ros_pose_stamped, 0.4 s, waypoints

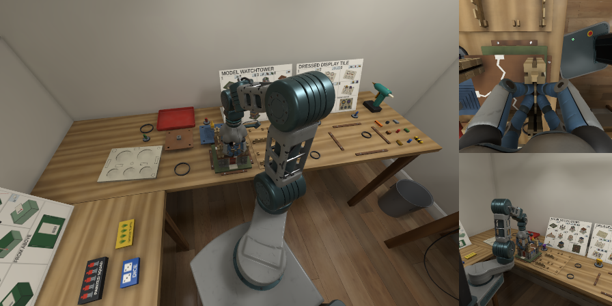R 459 -123 112, -1 0 -100, -46 89 0, 14, tips 0 -17 157, 16 0 157, 0 16 157, -16 0 158. Base. Camera 9 128 706, 57 -30 -76, -46 -89 0
pose: {position: {x: 0.4594, y: -0.1234, z: 0.1122}, orientation: {x: 0.235, y: -0.972, z: -0.002, w: 0.003}}
gripper: {position: 0.0137}
thumb: {thumb_x: 0.0000, thumb_y: -0.0167, thumb_z: 0.1572}
index: {index_x: 0.0164, index_y: 0.0000, index_z: 0.1574}
middle: {middle_x: 0.0000, middle_y: 0.0160, middle_z: 0.1573}
ring: {ring_x: -0.0160, ring_y: 0.0000, ring_z: 0.1576}
base: {forward: 0.0000, left: 0.0000, turn_left: 0.000}

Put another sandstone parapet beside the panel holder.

pose: {position: {x: 0.4597, y: -0.1232, z: 0.1112}, orientation: {x: 0.235, y: -0.972, z: -0.001, w: 0.001}}
gripper: {position: 0.0000}
thumb: {thumb_x: 0.0000, thumb_y: -0.0125, thumb_z: 0.1555}
index: {index_x: 0.0090, index_y: 0.0000, index_z: 0.1544}
middle: {middle_x: 0.0000, middle_y: 0.0092, middle_z: 0.1544}
ring: {ring_x: -0.0086, ring_y: 0.0000, ring_z: 0.1547}
